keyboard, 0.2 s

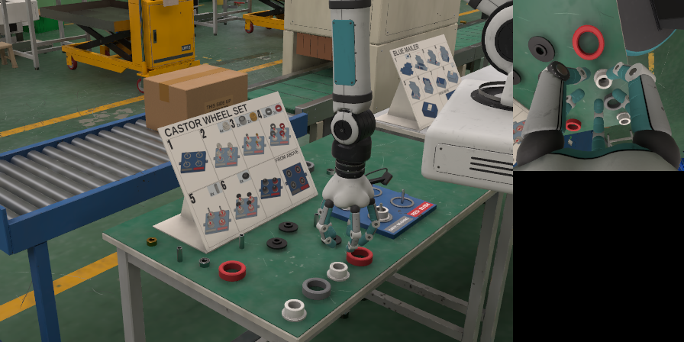R 194 641 1152, 1 100 0, -44 1 -90, 50, tips 0 -33 146, 32 -10 147, 19 27 147, -19 27 146, -32 -10 146. Base. Camera 722, 0 39 92, 100 -1 0

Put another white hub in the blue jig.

> a9 f14 s18
